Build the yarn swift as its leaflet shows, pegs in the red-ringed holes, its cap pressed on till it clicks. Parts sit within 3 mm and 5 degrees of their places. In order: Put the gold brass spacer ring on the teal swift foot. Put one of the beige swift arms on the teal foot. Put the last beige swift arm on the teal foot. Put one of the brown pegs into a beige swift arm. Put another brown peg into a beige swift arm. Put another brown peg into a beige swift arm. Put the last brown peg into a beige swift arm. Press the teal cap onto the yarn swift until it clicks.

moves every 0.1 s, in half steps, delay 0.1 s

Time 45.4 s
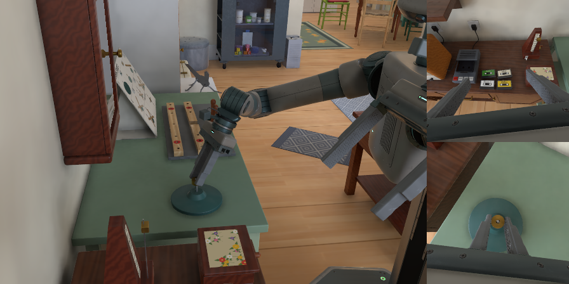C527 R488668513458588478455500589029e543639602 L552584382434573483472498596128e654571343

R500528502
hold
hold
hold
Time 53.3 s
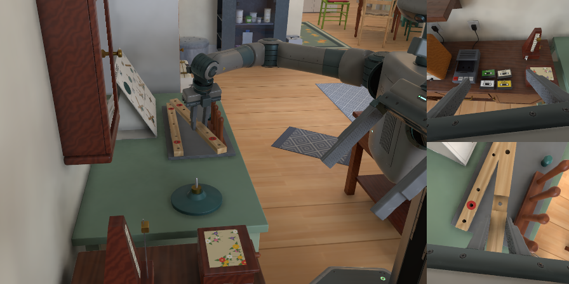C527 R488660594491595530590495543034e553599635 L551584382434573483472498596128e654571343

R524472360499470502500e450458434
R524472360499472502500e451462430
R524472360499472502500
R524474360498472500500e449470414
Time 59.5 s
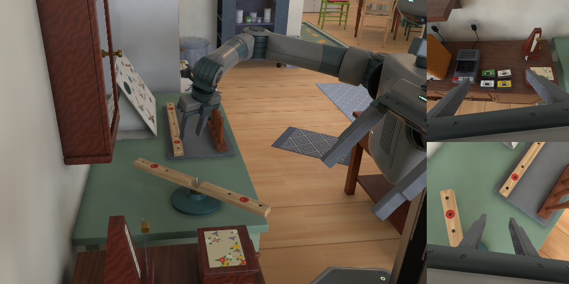C527 R481651559479593531582500557052e537585610 L552584382434573483472498596128e654571343

R466500634505526505500e527500551
R468504634505526505500e526502547
R468508634505526505500e525504543
R468512636507526502500e521506534
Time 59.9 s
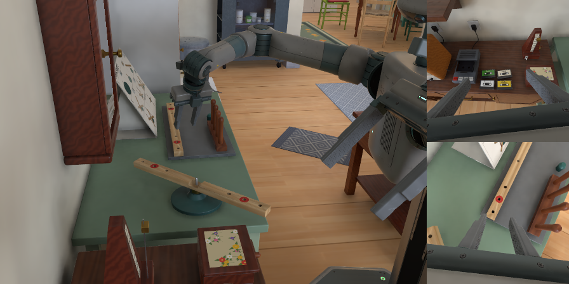C527 R474651584483591537591500542052e543585622 L552584382434573483472498596128e654571343

R466516634507526502500e520512530
R467520632507526502500
R467526630505524505500
R468534628505524505500
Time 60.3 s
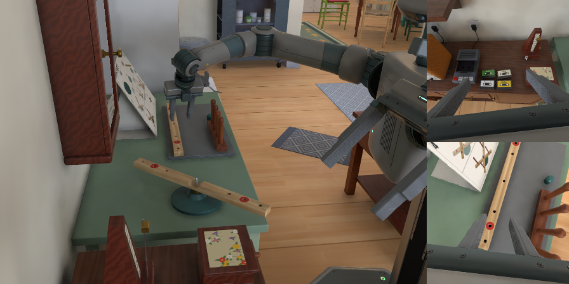C527 R469654604488590542595499530052e545587626 L552584382434573483472498596128e654571343

R472546618505520503500
R475554605505518503500
R481552579504514501500
R487544555
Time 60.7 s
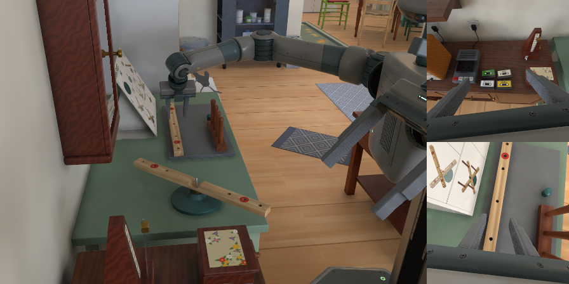C527 R464663625492589546599500517052e546593628 L552584382434573483472498596128e654571343

R495526528
R499512513
hold
hold
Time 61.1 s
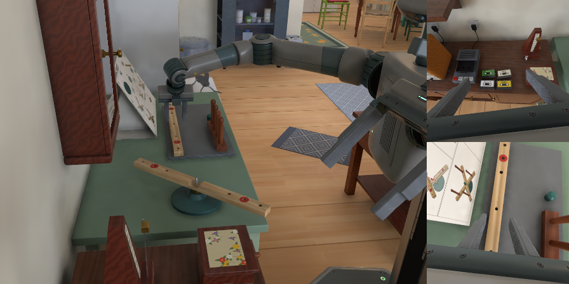C527 R463666628493588546599500515052e546595627 L552584382434573483472498596128e654571343

hold
hold
R502498500
R501498498
R503498497
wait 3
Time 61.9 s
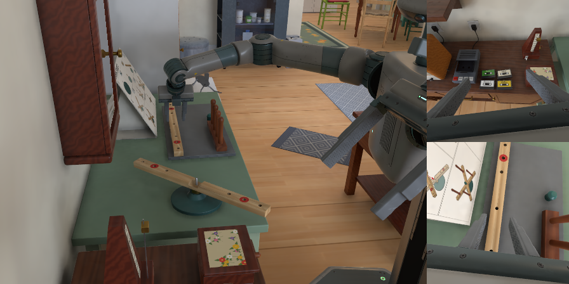C527 R463666628493588546599500516052e546595627 L552584382434573483472498596128e654571343

R498514499
R495532497
R495552495
R495558497
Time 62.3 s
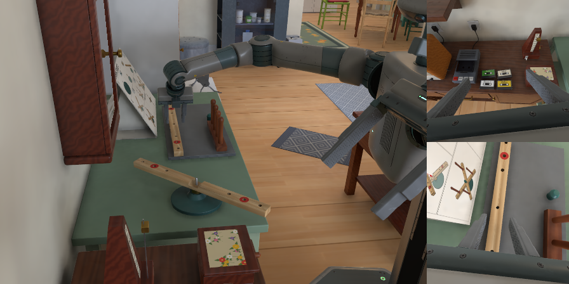C527 R462671627493588546599500515052e545597626 L552584382434573483472498596128e654571343

R500552498500498500500
R500540500
R502524501
hold
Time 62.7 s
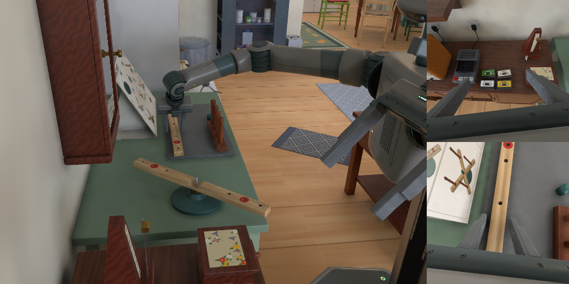C527 R462678627493588547599500516052e545601625 L551584382434573483472498596128e654571343

hold
hold
R502498501500500500460
R502498501500500500460
R502498501500500500462
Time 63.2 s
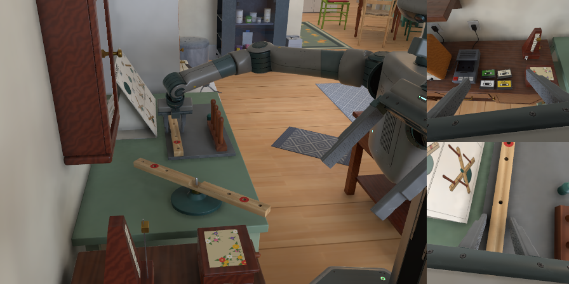C527 R462679627493588546599500516033e545602625 L552584382434573483472498596128e654571343

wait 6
R503498503
hold
hold
hold
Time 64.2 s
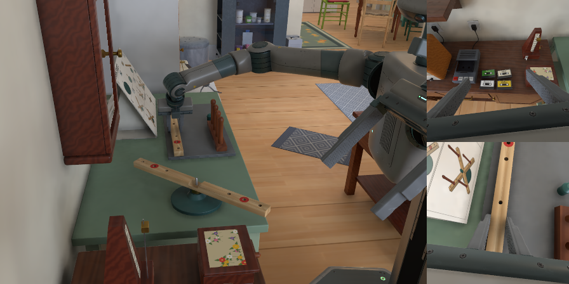C527 R462679627492588546599500516034e545602625 L552584382434573483472498596128e654571343

R504480499
R508460492500498500500
R524438471500490502500e514458523
R541424448500480502500e523452533
R561424425500472500500e531450540
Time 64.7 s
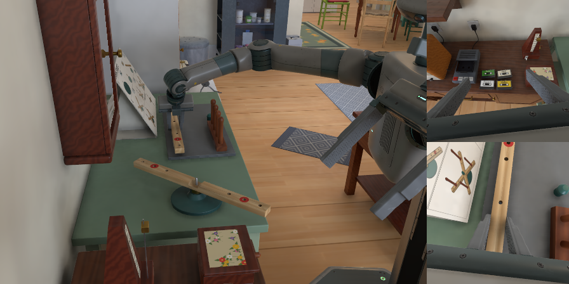C527 R463674626492588546598500518034e546599627 L551584382434573483472498596128e654571343

R572426411500464498500
R580434401500460498500
R581440397500456498500
R581448395500454498500
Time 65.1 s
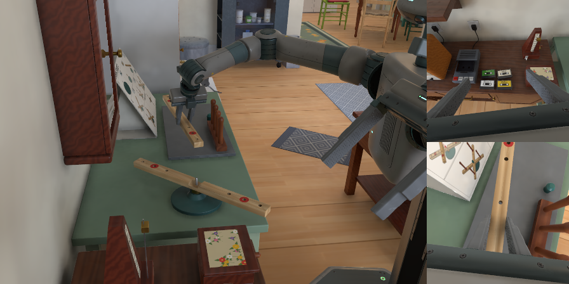C527 R473662612482588544593501536034e552591634 L552584382434573483472498596128e654571343

R579454397500452498500
R574460401500450500500
R567466405500450500500
R560472411500450500500e505478503
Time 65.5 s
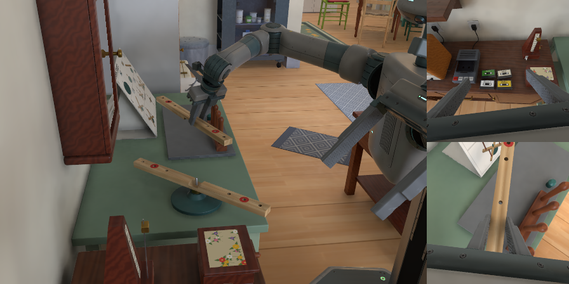C527 R486654595471588537580501560034e556587638 L552584382434573483472498596128e654571343

R553478416500450498500
R546480420500450498500
R541486426500450500500
R534488430500450500500
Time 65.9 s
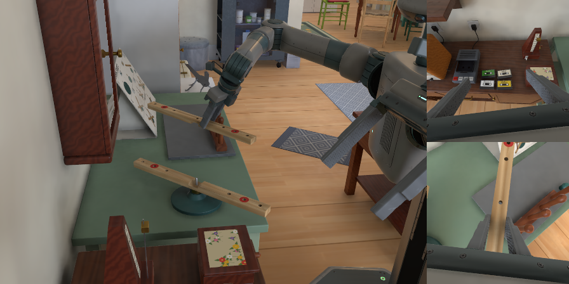C527 R495651580462588527559500581034e556584638 L552584382434573483472498596128e654571343

R526490433500450500500
R519492437500452500500
R516494440500452500500e500494500
R510496444500452500500
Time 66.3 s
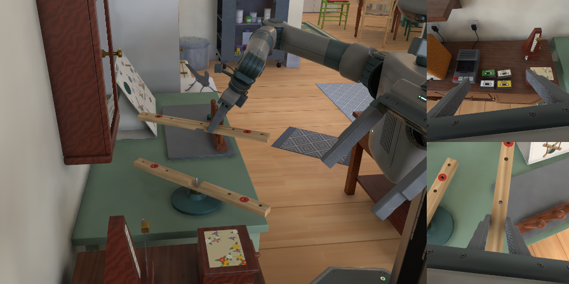C527 R500649568456588515533500594034e556583638 L552584382434573483472498596128e654571343

R505496447500452502500
R499496449500452502500
R495498450500452502500
R494498450500452500500
